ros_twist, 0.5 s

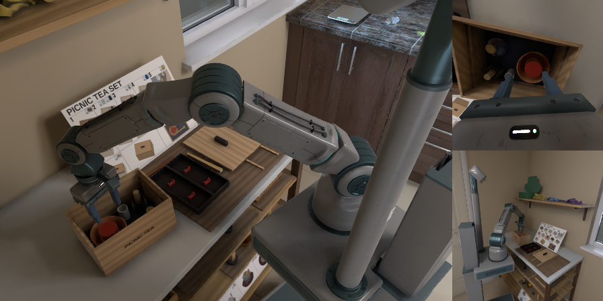R 447 480 142, -5 -1 -100, -35 94 0, 61. Base. Camera -226 583 892, 59 -44 -68, -62 -78 -3

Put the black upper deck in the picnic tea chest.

twist: {linear: {x: -0.001, y: -0.066, z: 0.021}, angular: {x: -0.09, y: 0.12, z: 0.69}}
gripper: {position: 0.053}
cmd_vel: {linear: {x: 0.000, y: 0.000}, angular: {z: 0.000}}
